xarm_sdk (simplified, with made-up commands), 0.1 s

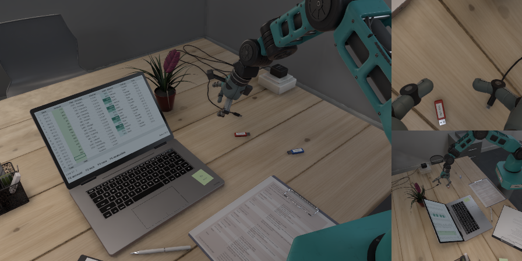R 657 120 94, 28 33 -90, 93 -31 18, 43, tips 0 -34 112, 19 86 108, 0 24 110, -19 86 108. Camera -127 442 676, 74 -23 -63, -29 -96 1
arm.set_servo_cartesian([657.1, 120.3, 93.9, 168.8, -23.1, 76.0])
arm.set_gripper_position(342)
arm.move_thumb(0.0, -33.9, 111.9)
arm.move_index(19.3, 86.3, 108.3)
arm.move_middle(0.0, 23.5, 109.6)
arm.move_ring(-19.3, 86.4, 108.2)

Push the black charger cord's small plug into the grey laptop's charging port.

arm.set_servo_cartesian([685.2, 81.2, 79.7, 174.1, -20.4, 61.5])
arm.set_gripper_position(251)
arm.move_thumb(0.0, -25.9, 107.9)
arm.move_index(19.3, 86.0, 108.5)
arm.move_middle(0.0, 18.5, 109.6)
arm.move_ring(-19.3, 86.1, 108.4)
